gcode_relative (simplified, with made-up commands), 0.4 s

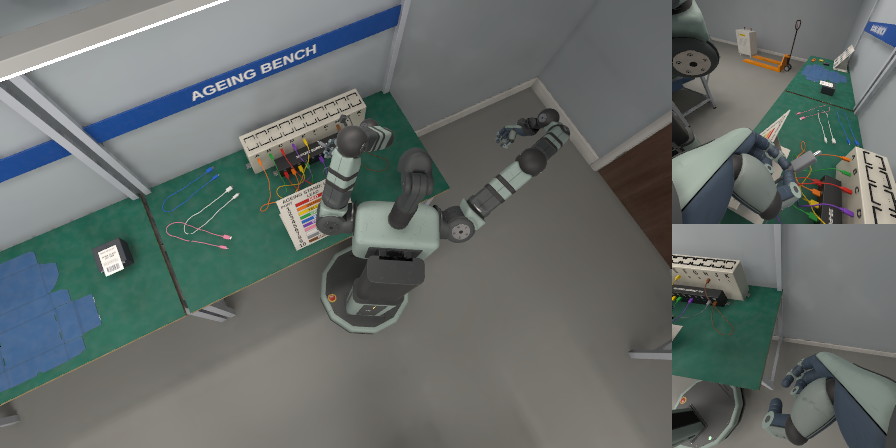R 447 -427 1152, -57 43 -71, 82 18 -55, 10, tips 15 24 91, 14 56 92, 5 36 62, -8 34 55. L 369 250 1189, 44 64 -64, 90 -30 32, 0, tips 14 -30 91, 16 -43 91, 5 -37 53, -8 -36 48. Base. Camera -346 203 2523, 30 -1 -95, 6 -100 2

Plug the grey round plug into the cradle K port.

T1 G91 G1 X-0.3 Y-0.3 Z0.4 A0.0 B0.0 C0.0 S9.5
T2 G91 G1 X-0.3 Y0.1 Z0.1
M100 (base) 19.9 -24.2 -9.7
